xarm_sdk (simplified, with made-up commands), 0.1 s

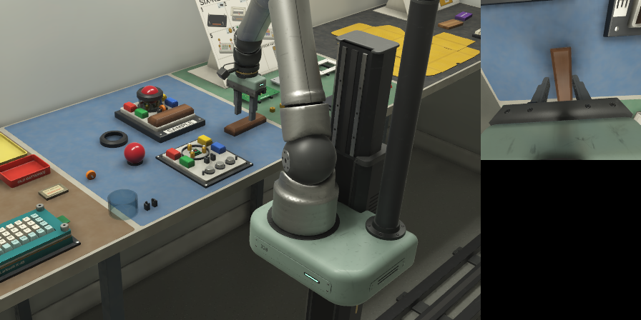R -197 -427 49, 0 0 -100, 3 -100 0, 45. Base. Camera 1028 763 883, -62 -61 -50, -71 70 3
arm.set_servo_cartesian([-196.8, -427.0, 49.3, -180.0, -0.1, 1.8])
arm.set_gripper_position(347)
base.move(0.0, 0.0, 0.0)

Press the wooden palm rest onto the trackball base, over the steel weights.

arm.set_servo_cartesian([-204.0, -429.2, 47.7, -180.2, 0.1, 1.8])
base.move(-0.2, 0.0, 0.0)
